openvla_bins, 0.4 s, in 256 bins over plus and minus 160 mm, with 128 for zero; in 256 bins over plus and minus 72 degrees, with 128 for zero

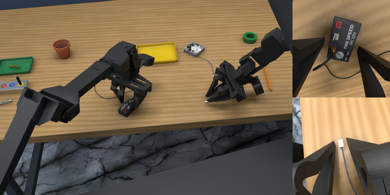R 208 0 1024, -61 58 54, -8 -72 69, 19. L -54 18 1026, 0 75 66, -81 -39 44, 54. Camera 1567, -5 -69 -72

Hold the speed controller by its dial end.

129 129 129 128 129 128 73 128 132 132 128 128 128 209
